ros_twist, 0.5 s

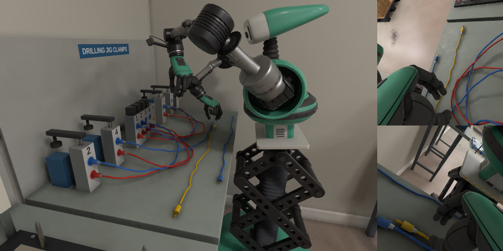R 292 -163 929, -4 -11 -99, -100 1 4, 25, tips 15 27 125, 24 66 125, 6 67 125, -10 40 66, -22 39 60. L 406 142 1126, 23 -14 -96, 70 -67 26, 25, tips 15 -27 124, 23 -67 125, 7 -66 125, -10 -40 66, -21 -39 59. Base. Camera 139 972 1310, 23 -91 -35, -97 -25 0

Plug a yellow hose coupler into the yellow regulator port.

right_twist: {linear: {x: -0.008, y: -0.064, z: -0.069}, angular: {x: 0.01, y: 0.00, z: -0.06}}
right_gripper: {position: 0.025}
right_thumb: {thumb_x: 0.000, thumb_y: 0.000, thumb_z: 0.000}
right_index: {index_x: 0.000, index_y: 0.000, index_z: 0.000}
right_middle: {middle_x: 0.000, middle_y: 0.000, middle_z: 0.000}
right_ring: {ring_x: 0.000, ring_y: 0.000, ring_z: 0.000}
right_little: {little_x: 0.000, little_y: 0.000, little_z: 0.000}
left_twist: {linear: {x: 0.000, y: 0.000, z: 0.000}, angular: {x: 0.00, y: 0.00, z: 0.00}}
left_gripper: {position: 0.025}
left_thumb: {thumb_x: 0.000, thumb_y: 0.000, thumb_z: 0.000}
left_index: {index_x: 0.000, index_y: 0.000, index_z: 0.000}
left_middle: {middle_x: 0.000, middle_y: 0.000, middle_z: 0.000}
left_ring: {ring_x: 0.000, ring_y: 0.000, ring_z: 0.000}
left_little: {little_x: 0.000, little_y: 0.000, little_z: 0.000}
cmd_vel: {linear: {x: 0.000, y: 0.000}, angular: {z: 0.000}}
